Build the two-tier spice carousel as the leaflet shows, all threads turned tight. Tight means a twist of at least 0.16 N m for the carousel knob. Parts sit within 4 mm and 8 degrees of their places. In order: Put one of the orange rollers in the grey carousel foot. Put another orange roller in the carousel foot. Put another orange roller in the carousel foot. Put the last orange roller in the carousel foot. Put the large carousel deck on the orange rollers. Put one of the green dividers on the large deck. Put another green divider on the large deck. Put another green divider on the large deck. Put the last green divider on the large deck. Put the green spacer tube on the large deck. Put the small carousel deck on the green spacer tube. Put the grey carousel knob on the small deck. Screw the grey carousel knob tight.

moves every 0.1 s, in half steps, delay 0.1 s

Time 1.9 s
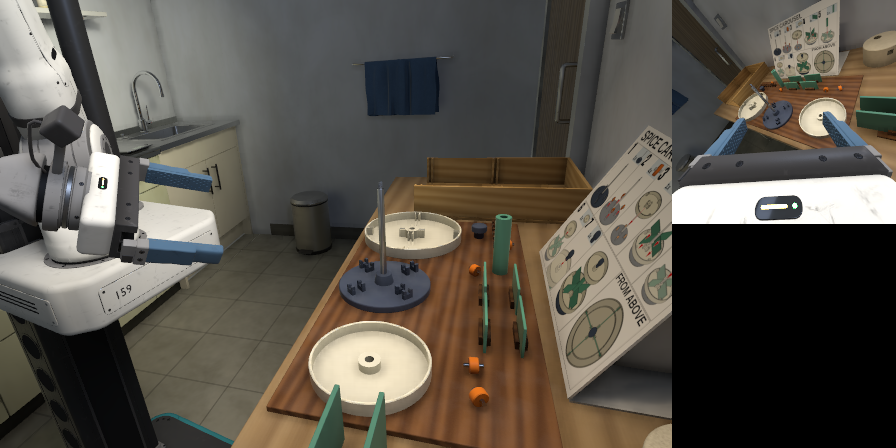C523 R461545364582537543526541413110e398442384

hold
B500500502
B500500508
B500500518
B500500531
R502500502 B500500543
B500500553
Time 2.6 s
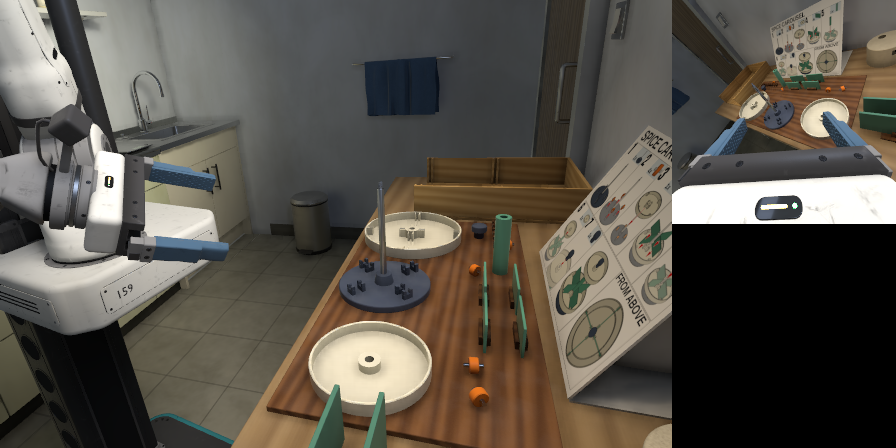C523 R463545367581537545529541414110e400442385

B500501565
B500501577
R500500502 B500501588
B501502597
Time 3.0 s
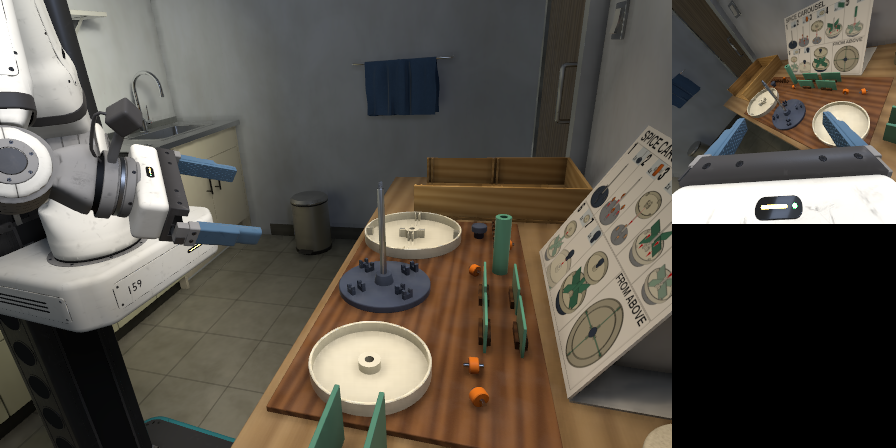C523 R469545378575537555539541418110e405442389

B501502606
R500500502500498500500 B501502613
B500503619
B501504622
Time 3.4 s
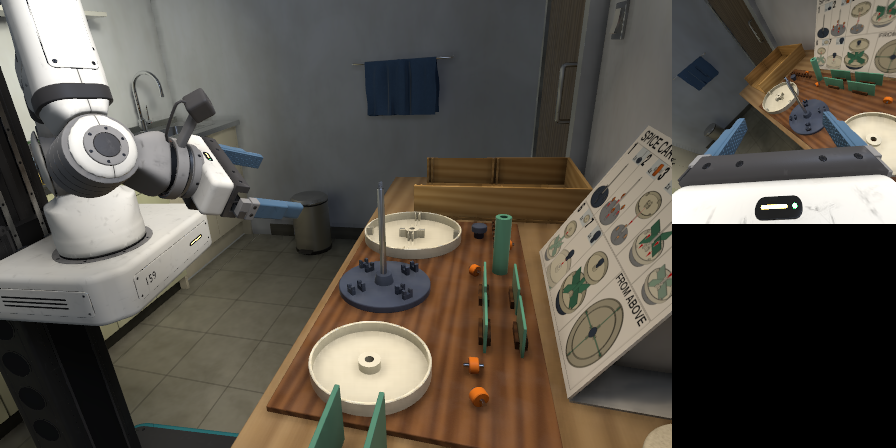C523 R477545399562537569556541428110e413442396

B500504625
B499504629
B501508627
B502509622
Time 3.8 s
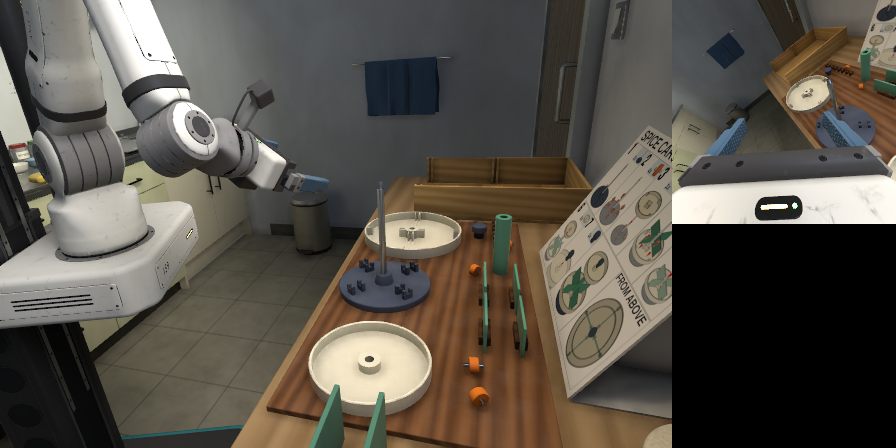C523 R481545425542537583572541445110e420442407

B498504615
B498507611
B501512601
B500509596
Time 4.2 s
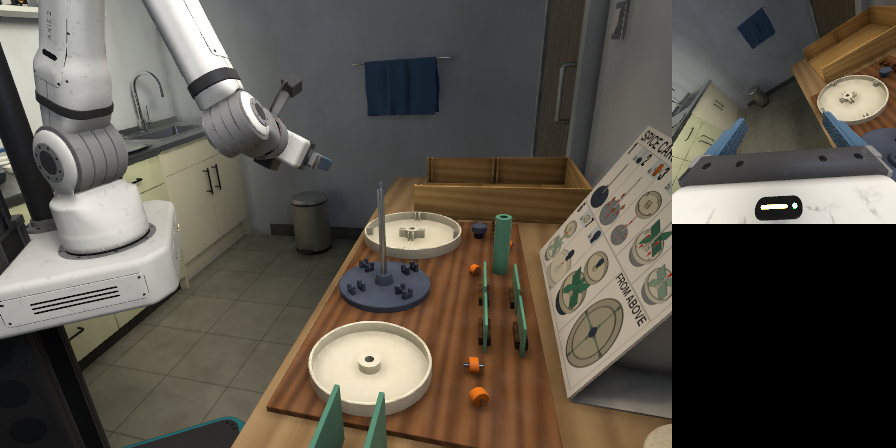C523 R478545452520537591584541465110e424442418

B500508594
B503513581
R504504516 B501511572
B500510568
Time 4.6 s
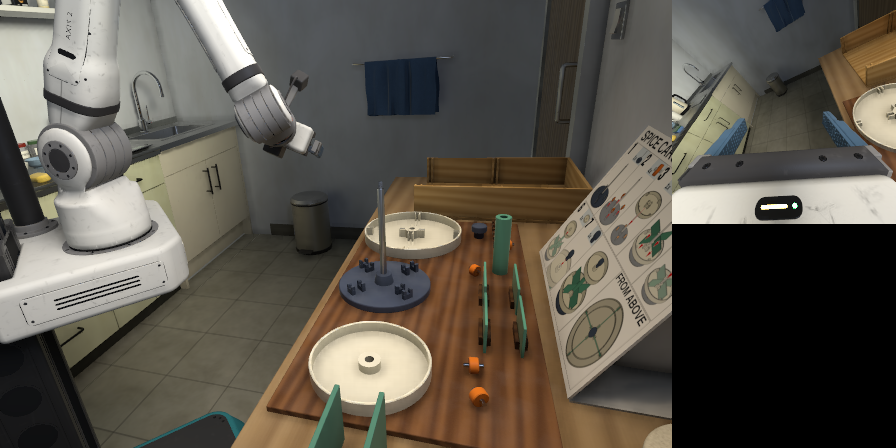C523 R472545474502538592589541481110e425442427

B501513555
B499513544
R500500500500502500500 B499512536
B499514527
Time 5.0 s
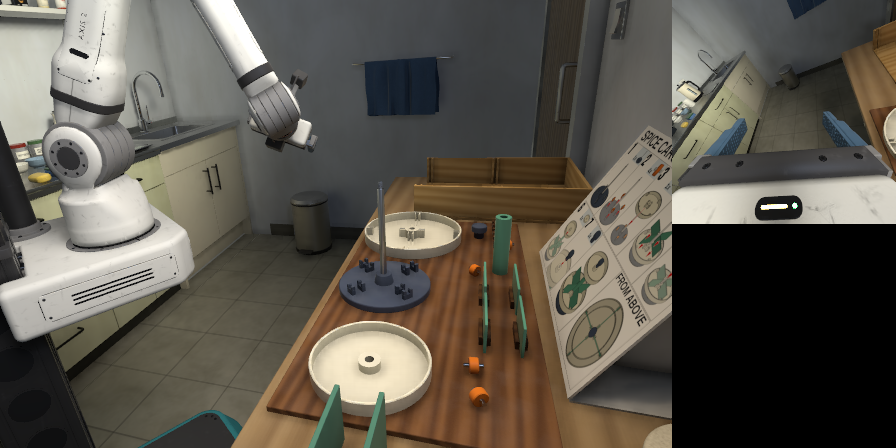C523 R467545483491538592591541492110e425442432

B500514517
R502502502 B506514510
R502500494 B518514506
B530513496
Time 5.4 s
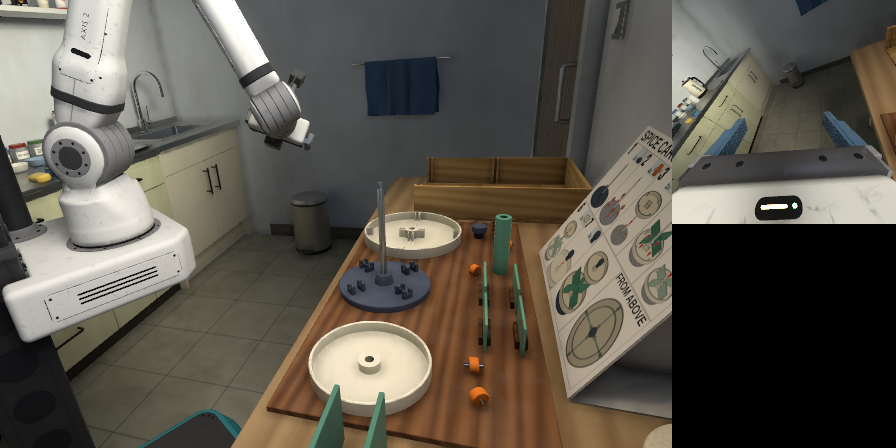C523 R465545487487537592591541496110e426442435

B538511485
B542510482
B542509482
B539509482
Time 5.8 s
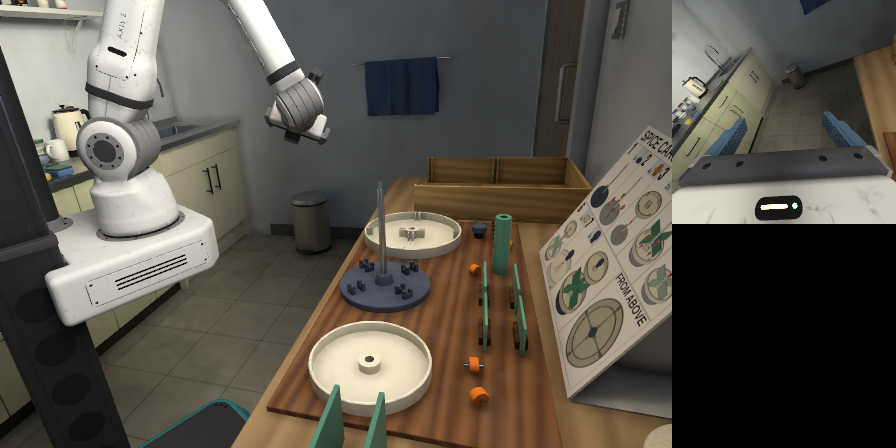C523 R475545502485537592591541498110e439442450

B532508482
B522508482
B510508481
hold
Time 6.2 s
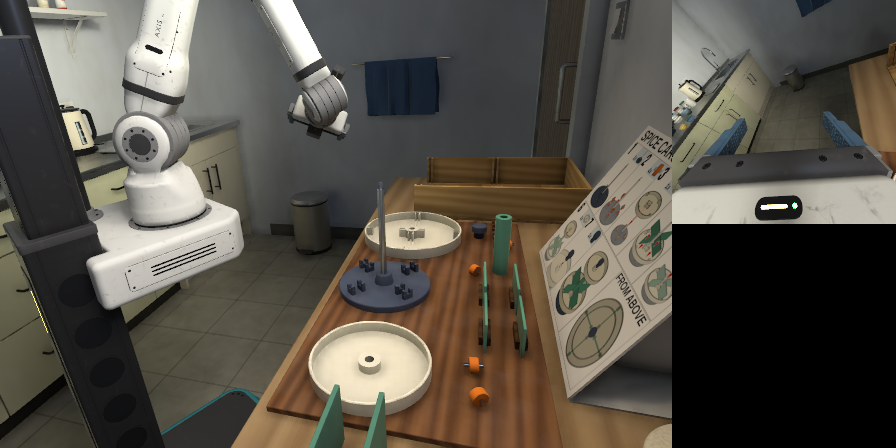C523 R484545510485538591591541498110e446442456

hold
hold
hold
hold
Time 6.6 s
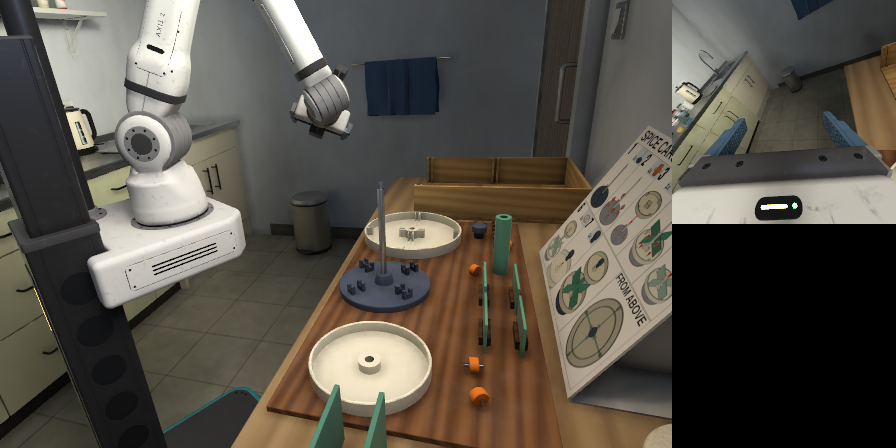C523 R486545508487537592591541496110e446442455

hold
hold
hold
R524502488496504500460 B500500500
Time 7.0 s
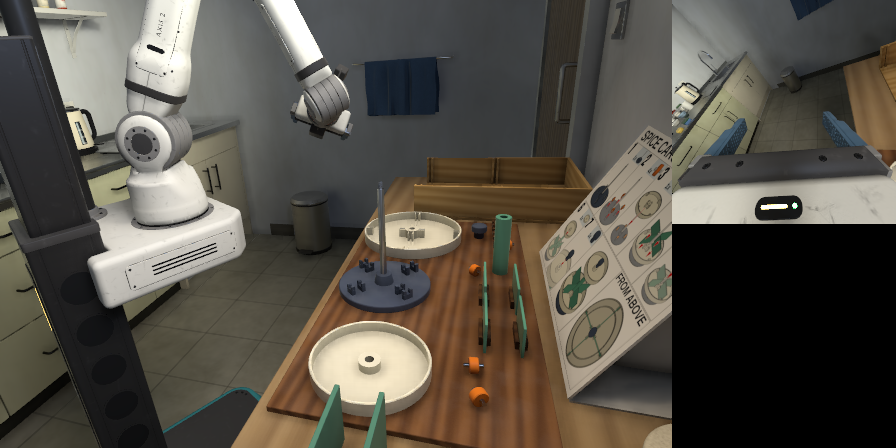C523 R486545508487537592591541496110e446442455

R552504475492510498460
R581508459488516498460
R591510447486520498460
R597514437484522496460
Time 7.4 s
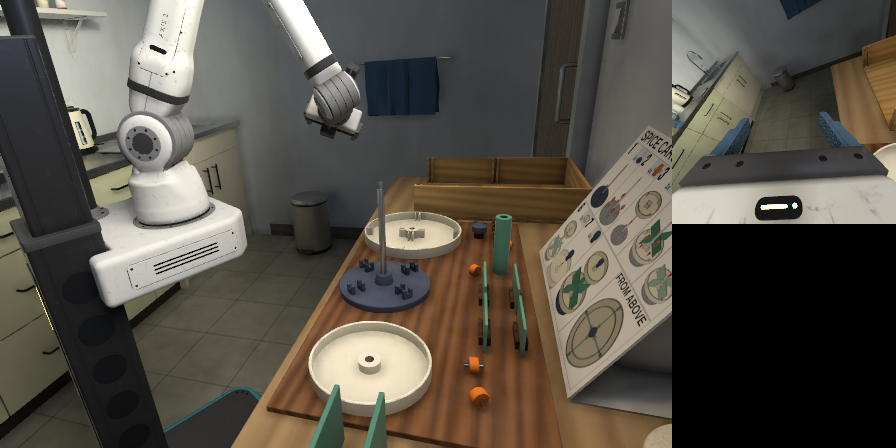C523 R497546503495543590591540486090e449443453

R599518435484522496460
R595522433484522496460
R589522429482524496460
R587526425482524496467
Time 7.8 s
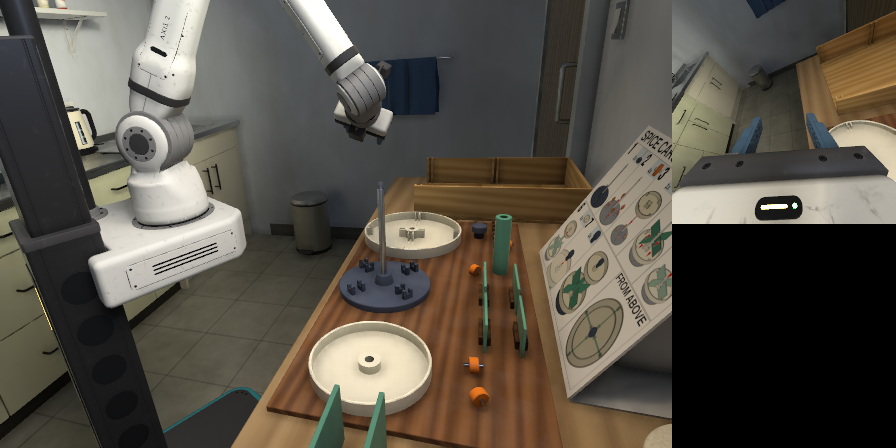C523 R516550489509552585588535469054e454446448

R585528423482526496500
R581532419482526496500
R577532417480526496500
R573534415480524496500
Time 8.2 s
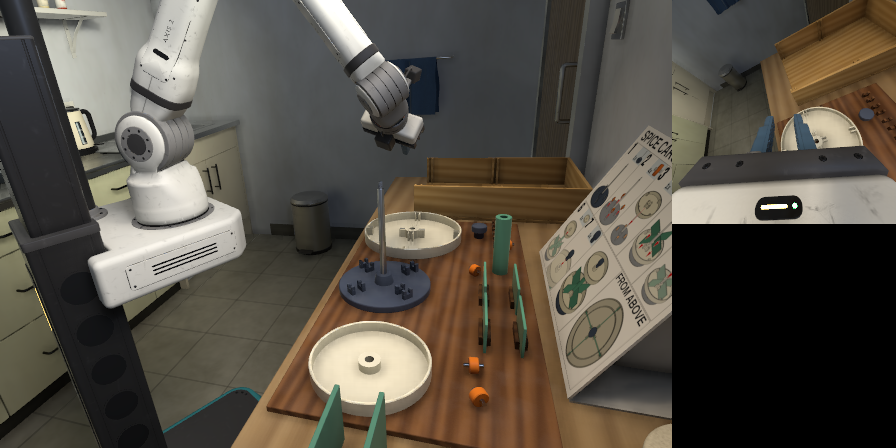C523 R533556473524562575582528450026e459450443

R569536411482524496500
R563540409482524496500
R559540405480526496500
R551544405480526496500
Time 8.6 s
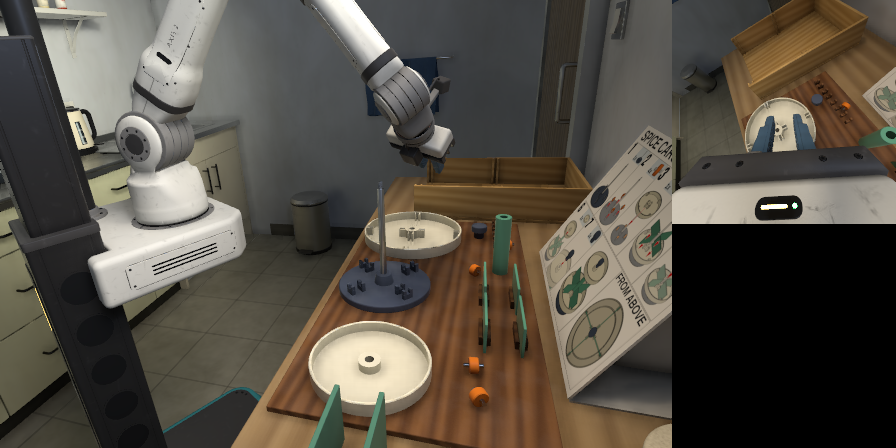C523 R545562458535568564575520437026e463453439

R545548403482526496500
R537552400482524496500
R529556402482522496500
R517554420484520498500
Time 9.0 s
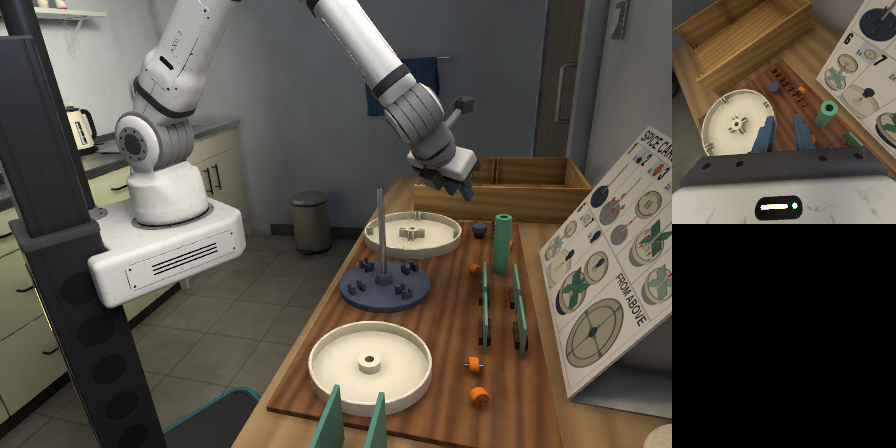C523 R555573436548575546562508422026e469460431

R509550440488518498500
R502538464490512498500
R500530482492508498500
R502518494
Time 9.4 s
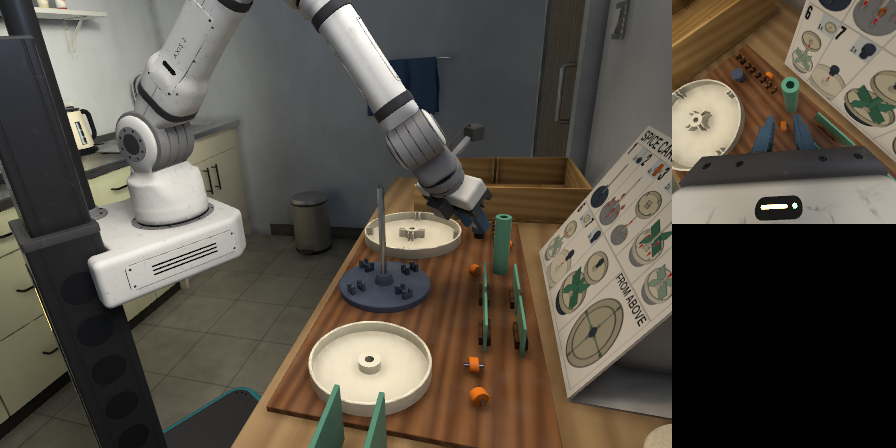C523 R557582425553577535553501415026e472464428

R502510500498502500500
R502502500500502500500
hold
hold
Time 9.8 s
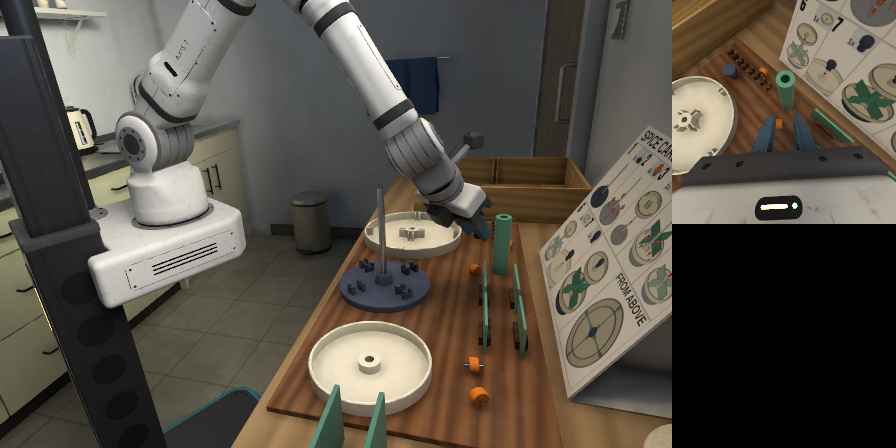C523 R557584424554578533552500414026e473464428

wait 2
R498516508
R498534514
R500556520
R504564520
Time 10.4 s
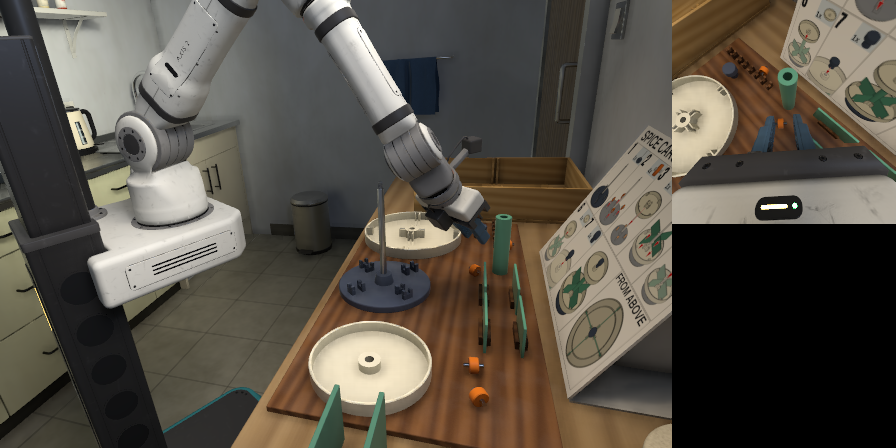C523 R557587426554578533552500414026e475466428

R508562518
R512552512500498500500
R510536506
R506524502
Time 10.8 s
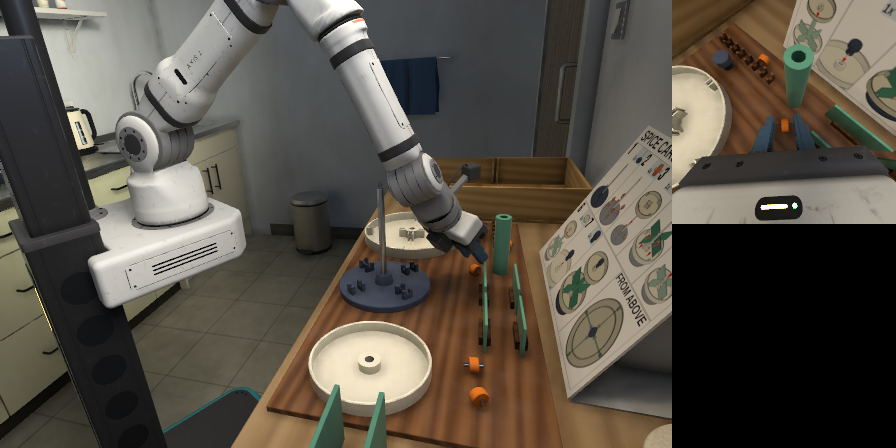C523 R558600429553578533552500415026e483475427

R502510502
hold
hold
R500500500
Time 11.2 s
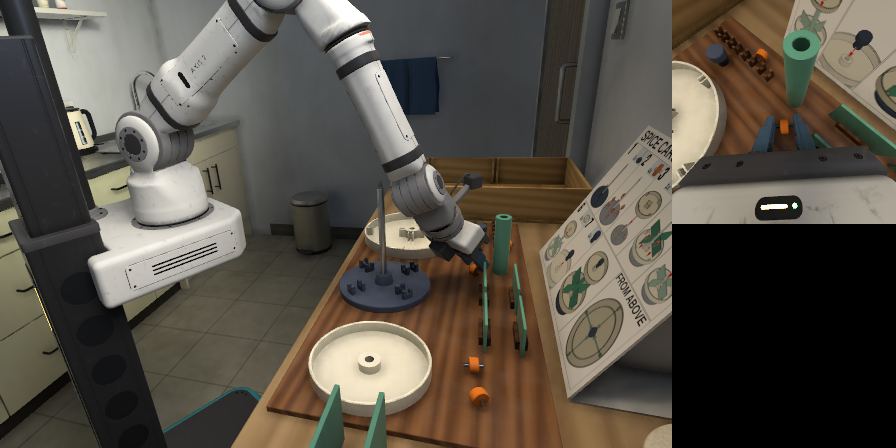C523 R559602430554578533552500415026e483476427

hold
R500500500500500500474
hold
hold
hold
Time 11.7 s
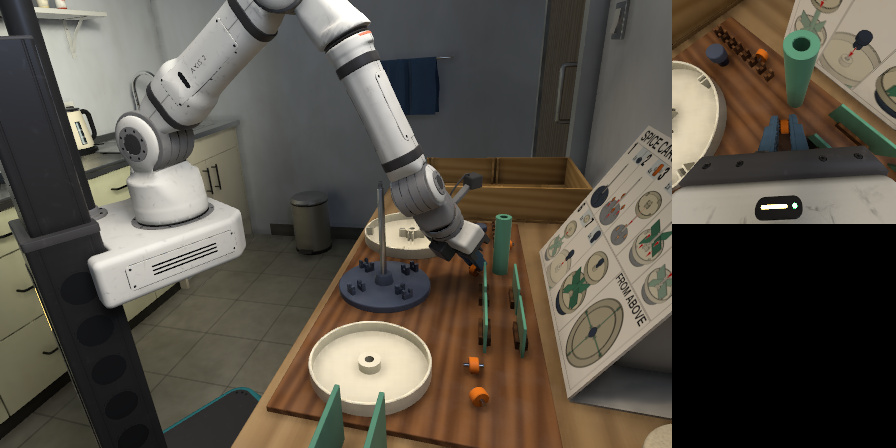C523 R559602430554578533552500415011e483476427

hold
hold
R500492500
R500478500
R500456492498502498500
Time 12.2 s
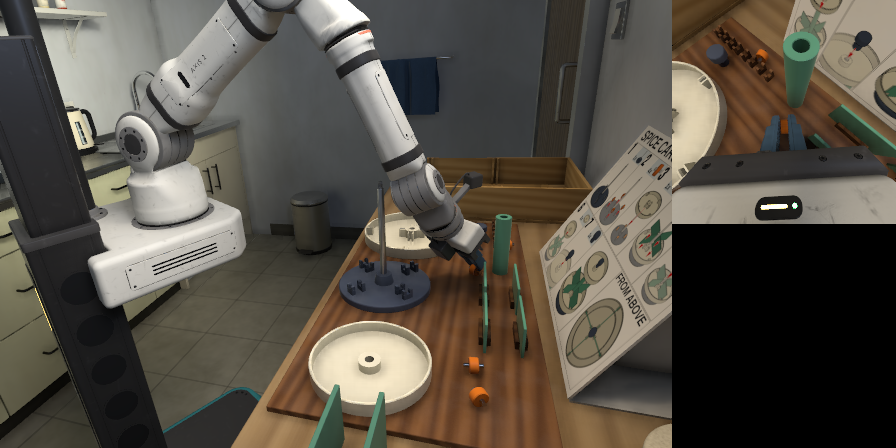C523 R559601430554578533552500415011e483475427

R502432476496504494500
R503416456496508490500
R497412438496510488500
R485416428494510486500
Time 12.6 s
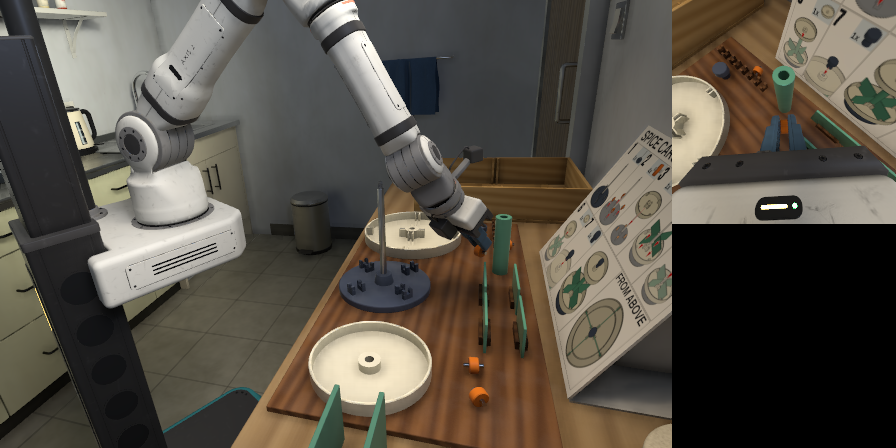C523 R559586422559575528548495412011e474466427

R473424422492508488500
R453438425492508490500
R431458433494506494500
R411484449498504500500
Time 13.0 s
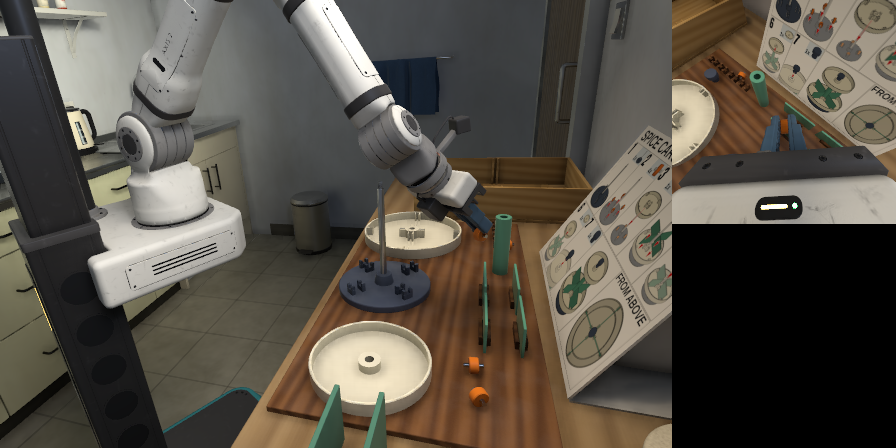C523 R550573407566572521543487410011e462457424

R400512473500502506500
R402540497504500510500
R408562519508496514500
R426568529510492514500
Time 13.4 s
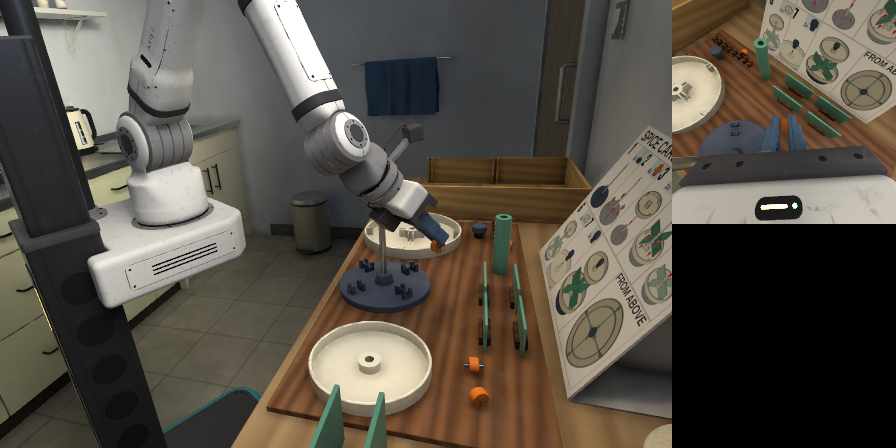C523 R531579405562575523543492410011e456455420

R446564531508492512500
R466552526506494510500
R482540516504496506500
R492526508504496504500
